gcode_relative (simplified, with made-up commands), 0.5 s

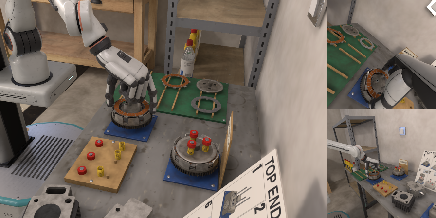R 602 -306 880, 1 -3 -100, 100 -4 1, 80, tips 21 -2 176, 21 135 178, 9 64 89, -14 61 80, -31 59 72. Camera 804 -1033 1374, -12 82 -56, 98 17 5

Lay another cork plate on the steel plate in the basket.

G91 G1 X-0.2 Y0.1 Z-12.5 A0.0 B0.1 C-0.5 S65.1
